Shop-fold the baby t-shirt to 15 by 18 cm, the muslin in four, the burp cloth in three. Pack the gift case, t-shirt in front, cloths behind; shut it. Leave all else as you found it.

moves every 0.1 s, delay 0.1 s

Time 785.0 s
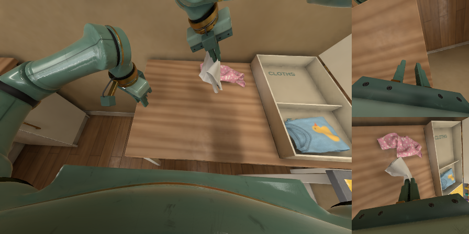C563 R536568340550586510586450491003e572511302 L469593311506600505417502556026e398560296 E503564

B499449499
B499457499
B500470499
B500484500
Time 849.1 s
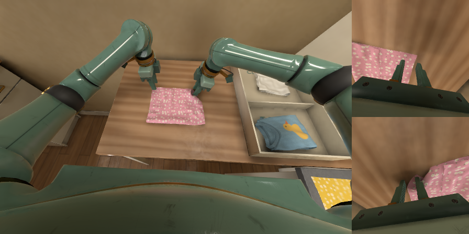C563 R523613342470595507494505400026e598554293 L475607345509600500506500600030e418572300 E503564

R502500501501500513500
R503501503501500508500
R504501504
R504501505
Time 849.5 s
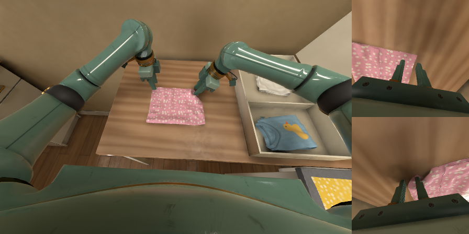C563 R524612342457590507493505400026e601557290 L475607345509600500506500600030e418572300 E503564

R504501505
R504501505
R503501505
R503501505
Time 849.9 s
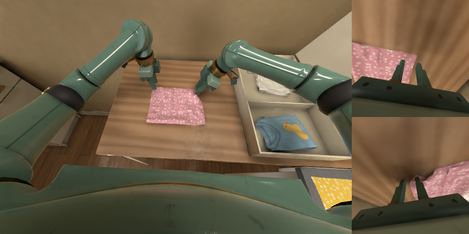C563 R525612344457590507493505400026e601557290 L475607345509600500506500600030e418572300 E503564

R503501505
R503501505
R503502506
R503502506
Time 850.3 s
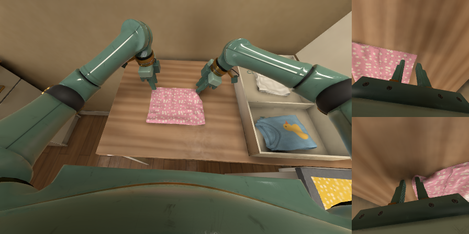C563 R526612346457590507493505400026e601557290 L475607345509600500506500600030e418572300 E503564

R503501505500500500500
hold
hold
hold
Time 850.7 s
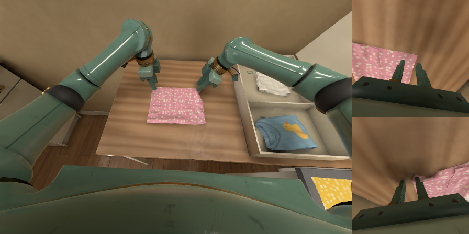C563 R527612348456590507493505400026e600557291 L475607345509600500506500600030e418572300 E503564

R501499501500500497500 L500500501
R501496501499500494500 L500501502
R501494501499500493500 L500502502
R501493499499500492500 L499502501
